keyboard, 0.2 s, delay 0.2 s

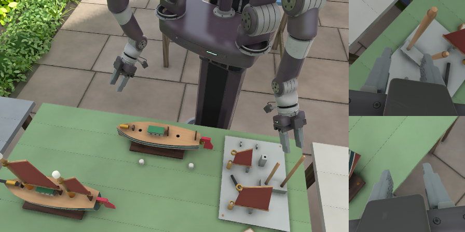R -260 862 845, -48 79 -39, -62 0 78, 47. L 410 807 494, 23 78 -59, -93 0 -37, 45. Base. Camera 1028, 0 79 61, 100 0 0

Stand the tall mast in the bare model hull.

L> r8 s13
